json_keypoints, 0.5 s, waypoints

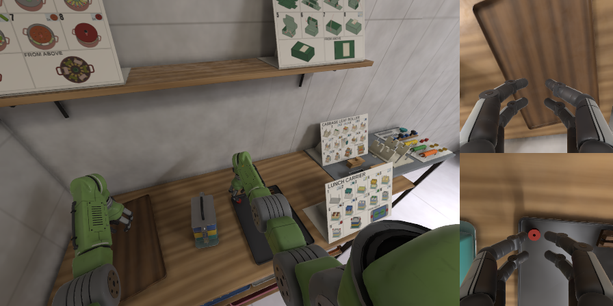R 628 -262 919, 0 0 -100, 10 -100 0, 26, tips 19 -21 146, 18 21 147, -18 21 146, -18 -21 146. L 593 289 999, -1 0 -100, 16 99 0, 27, tips 18 21 147, 18 -21 147, -18 -22 147, -18 22 147. Base. Camera 116 -27 1692, 72 -25 -65, -32 -95 0
{"right": {"points": [628.7, -262.3, 1038.9, 626.2, -239.3, 918.9, 630.5, -284.9, 918.8], "thumb": [18.7, -21.0, 146.2], "index": [18.4, 20.9, 146.8], "middle": [-18.4, 21.3, 146.3], "ring": [-18.4, -21.3, 146.5]}, "left": {"points": [593.4, 288.9, 1118.7, 596.6, 311.8, 998.7, 589.0, 265.8, 998.8], "thumb": [18.4, 21.4, 146.7], "index": [18.4, -21.2, 146.6], "middle": [-18.4, -21.5, 146.6], "ring": [-18.4, 21.6, 146.8]}, "base": [0.0, 0.0, 0.000]}

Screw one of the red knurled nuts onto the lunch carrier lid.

{"right": {"points": [632.9, -258.8, 992.8, 630.4, -235.8, 872.9, 634.8, -281.5, 872.8], "thumb": [18.7, -20.9, 146.2], "index": [18.4, 20.9, 146.4], "middle": [-18.4, 21.2, 146.4], "ring": [-18.4, -21.2, 146.5]}, "left": {"points": [593.4, 289.1, 1118.7, 596.7, 312.2, 998.6, 589.0, 265.7, 998.7], "thumb": [18.4, 22.0, 146.8], "index": [18.4, -21.3, 146.5], "middle": [-18.4, -21.6, 146.5], "ring": [-18.4, 21.3, 147.0]}, "base": [0.0, 0.1, 0.000]}
